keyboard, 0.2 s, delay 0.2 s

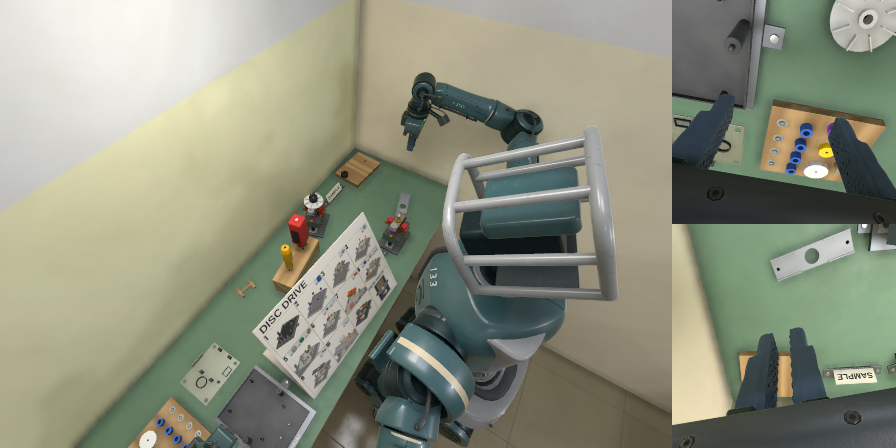R 242 707 858, 0 100 0, -41 0 -91, 11. L -276 850 20, -20 97 14, -57 0 -82, 76. Base. Camera 958, -1 80 60, 100 1 0

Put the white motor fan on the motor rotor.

L> d6 f21 s26 q6
